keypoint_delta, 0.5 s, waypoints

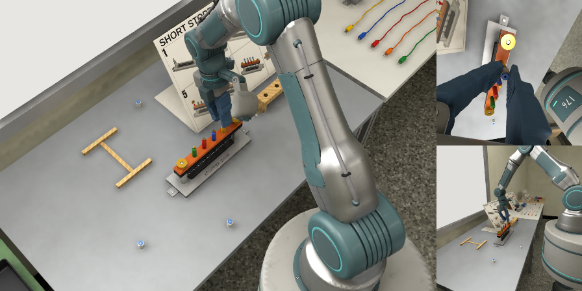R 15 1048 799, 18 97 -17, 69 -25 -68, 13. Camera 1187, 0 82 57, 100 0 0

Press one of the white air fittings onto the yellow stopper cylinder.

R518499484477501521461514538
